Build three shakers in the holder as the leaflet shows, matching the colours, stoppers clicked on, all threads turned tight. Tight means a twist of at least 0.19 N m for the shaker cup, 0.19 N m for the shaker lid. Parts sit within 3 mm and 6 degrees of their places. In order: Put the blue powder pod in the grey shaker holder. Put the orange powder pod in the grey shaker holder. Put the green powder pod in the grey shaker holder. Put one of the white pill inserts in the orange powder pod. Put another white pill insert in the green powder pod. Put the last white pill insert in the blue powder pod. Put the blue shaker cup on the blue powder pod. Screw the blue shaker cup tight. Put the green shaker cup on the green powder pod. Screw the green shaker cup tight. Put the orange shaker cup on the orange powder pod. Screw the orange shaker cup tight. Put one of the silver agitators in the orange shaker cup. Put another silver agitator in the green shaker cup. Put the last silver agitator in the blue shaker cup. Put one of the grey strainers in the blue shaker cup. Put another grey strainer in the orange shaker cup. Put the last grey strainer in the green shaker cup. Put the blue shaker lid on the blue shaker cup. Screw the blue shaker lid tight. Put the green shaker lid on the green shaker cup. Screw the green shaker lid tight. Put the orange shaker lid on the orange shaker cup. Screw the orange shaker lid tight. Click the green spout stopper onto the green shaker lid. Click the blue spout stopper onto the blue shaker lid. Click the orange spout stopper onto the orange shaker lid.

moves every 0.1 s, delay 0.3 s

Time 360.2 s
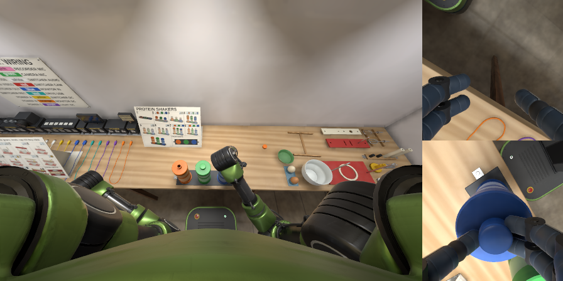C560 R517673312502600497453498412020t500482643i512520646m488519645e557653237 L366686270500600499413500451043t500531645i512470647m488470646e453653236

R501503500
R501506499t500523489i500479492m500480492
Rt500508497i500493498m500493498
R500502499t500499500i500501500m500501500
R500499499t500498500i500502500m500502500
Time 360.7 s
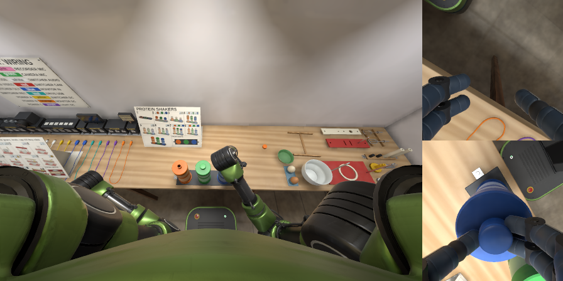C560 R517673312502600497453498412020t500482643i512520646m488519645e557653237 L366686270500600499413500451043t500531645i512470647m488470646e453653236

R501497499t500497500i500503500m500503500
R501488499t500497500i500504500m500504500
R503478501t500491501i500508500m500508500
R511470507500501500500
